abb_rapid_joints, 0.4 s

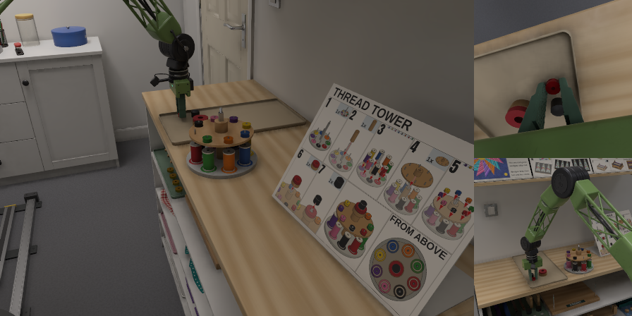R joints -18 46 98 0 36 21, 853 258 831, 0 0 -100, 4 100 0, 24. Torso joints 597. Base. Camera 535 -995 1369, 34 81 -48, 92 -39 0
MoveAbsJ [-18.0,46.2,98.5,0.0,35.5,20.5], vmax, fine, tool0;
g_MoveTo 23.6;
Set_torso [596.9];
Set_base [0.0,0.0,0.0];

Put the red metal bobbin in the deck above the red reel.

MoveAbsJ [-13.7,42.0,102.9,0.0,35.3,16.2], vmax, fine, tool0;
g_MoveTo 0.0;
